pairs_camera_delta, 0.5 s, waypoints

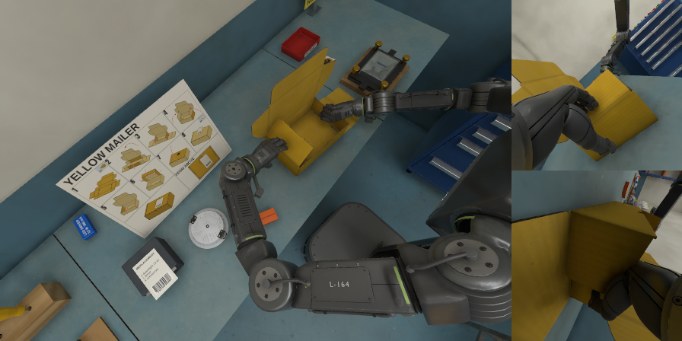R 249 -225 899, -57 -43 70, -75 62 -23, 0, tips 14 33 90, 16 44 92, 6 38 52, -9 36 47, -18 35 42. L 71 -46 786, 39 0 92, -61 75 25, 64, tips 12 0 105, 17 -77 105, 3 -77 105, -10 -79 102, -23 -80 90. Base. Camera 800, -3 -38 -93

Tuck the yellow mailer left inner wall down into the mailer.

R: position x=+1 y=+1 z=+2 rotation rx=+0.7 ry=-0.8 rz=+0.3 grip=+1 thumb thumb_x=+5 thumb_y=+23 thumb_z=-20 index index_x=+6 index_y=-23 index_z=-22 middle middle_x=+0 middle_y=+0 middle_z=+1 ring ring_x=+1 ring_y=-1 ring_z=+1 little little_x=+1 little_y=-1 little_z=+1 | L: position x=+25 y=-18 z=+18 rotation rx=-1.7 ry=-2.1 rz=+0.8 grip=+2 thumb thumb_x=+1 thumb_y=+1 thumb_z=+0 index index_x=+0 index_y=-2 index_z=+0 middle middle_x=+0 middle_y=-3 middle_z=+0 ring ring_x=+0 ring_y=+0 ring_z=+0 little little_x=+0 little_y=+0 little_z=+0 | base forward=+0 left=+0 turn_left=+0.0
